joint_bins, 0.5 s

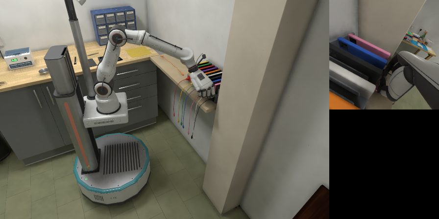R joints 9 17 97 -51 49 78, 710 -176 929, 24 11 -96, 33 -94 -2, 1, tips 27 50 156, 26 81 157, 9 64 89, -15 61 80, -31 59 72. Torso joints 392. Base. Camera 241 -1273 1728, 13 78 -61, 98 -18 -1

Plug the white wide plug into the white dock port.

128 128 128 128 128 129 1 128 128 128 128 128 128 128 128 128 128 128 128 128 128 128 128 128 128 128
